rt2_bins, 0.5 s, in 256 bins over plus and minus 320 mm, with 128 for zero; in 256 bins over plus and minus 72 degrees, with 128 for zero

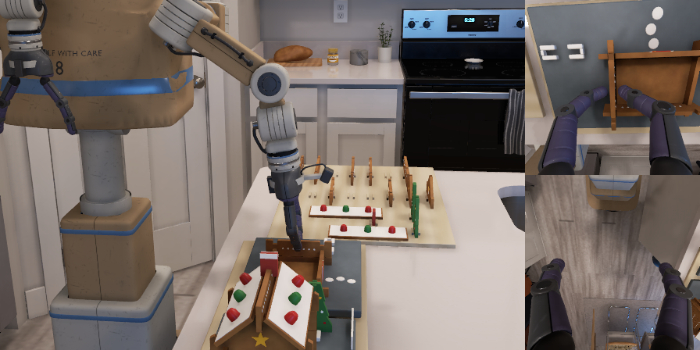R 347 7 290, 0 0 -100, 0 100 0, 126, tips 0 -74 146, 0 74 147. L 350 509 76, -2 15 -99, 100 0 -2, 14, tips 0 16 145, 0 -14 146. Base. Camera 1588 616 604, -94 -13 -30, -13 99 -2

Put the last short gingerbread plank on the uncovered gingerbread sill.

0 128 128 128 128 128 128 0 128 128 128 128 128 128 127 129 135 128 128 129 212 128 128 128 128 128 128 128 128 128
